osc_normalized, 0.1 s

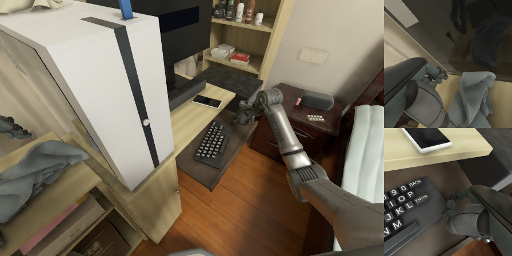R 690 -335 634, -25 22 -94, 96 -7 -27, 0, tips 39 93 112, 34 129 145, 6 48 76, -12 44 70, -26 45 65. L 443 406 913, 0 0 -100, -100 0 0, 114, tips 18 13 147, 25 -124 148, 5 -124 149, -15 -125 145, -33 -123 122. Head -8 45. Camera 135 -11 1250, 70 -10 -71, -14 -99 0

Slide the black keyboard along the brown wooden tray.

[-0.061, 0.016, 0.000, -0.004, -0.007, 0.027, 1.00, 0.000, 0.000, 0.000, 0.000, 0.000, 0.000, 0.000, 0.000, 0.000, 0.000, 0.000, 0.000, 0.000, 0.000, 0.000, 0.000, 0.000, 0.000, 0.000, 0.000, 0.000, -1.00, 0.000, 0.000, 0.000, 0.000, 0.000, 0.000, 0.000, 0.000, 0.000, 0.000, 0.000, 0.000, 0.000, 0.000, 0.000, 0.000, 0.000]
